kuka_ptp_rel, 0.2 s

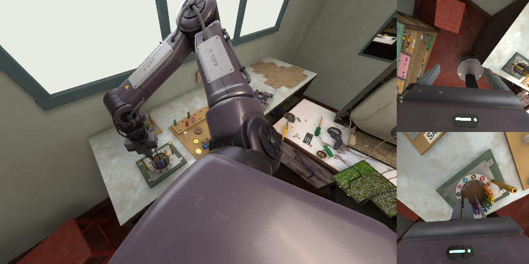R joints -52 136 36 119 -56 12 30, 418 -237 93, -1 0 -100, -81 -59 0, 5. L joints 147 26 -133 95 -75 48 146, 494 180 335, 0 0 -100, 0 -100 0, 110. Torso joints 726. Base. Head -63 50. Camera 90 -69 612, 28 -57 -77, -89 -45 0

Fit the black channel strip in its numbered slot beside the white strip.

R: PTP_REL {A1 -0.68, A2 0.58, A3 -0.04, A4 -0.10, A5 0.28, A6 -0.76, A7 0.43}
R: GRIP(0.0)
